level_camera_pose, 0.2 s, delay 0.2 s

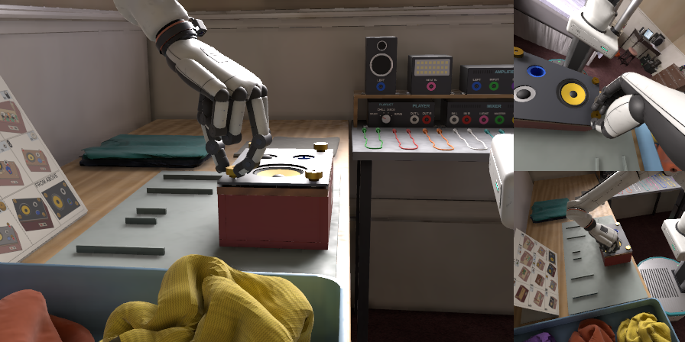R -40 205 945, 1 100 1, 87 0 -49, 16, tips 20 47 176, 34 84 178, 9 85 178, -14 61 79, -31 60 72. Base. Camera 347, 0 23 97, 100 2 0
R490551486501600501587500451016t500500500i500500500m500500500r500500500l500500500 B500500500

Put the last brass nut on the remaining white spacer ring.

R490551486500600500581500442001t502512497i498492497m500494498l501499500
